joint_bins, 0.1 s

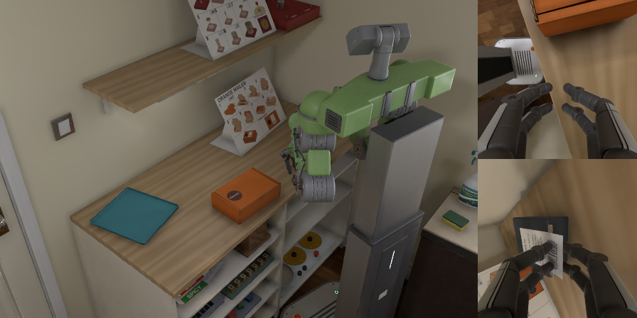R joints 20 0 34 81 157 97 -39, 616 -364 83, 56 -9 -82, -81 13 -57, 9, tips 19 -15 146, 18 11 147, -18 10 147, -18 -14 147. L joints -34 -36 80 67 123 144 -26, 363 4 73, 0 0 -100, 100 -6 0, 16, tips 18 16 147, 18 -16 146, -18 -15 146, -18 15 146. Torso joints 745. Base. Camera -868 1191 1357, 66 -47 -58, -58 -81 0

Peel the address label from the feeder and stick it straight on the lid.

128 128 128 128 128 128 128 9 128 128 128 128 127 128 128 127 128 128 128 128 128 128 128 128 128 128 128 33 128 128 128 128 128 128 128 128 128 128 128 128 128 128 128 128
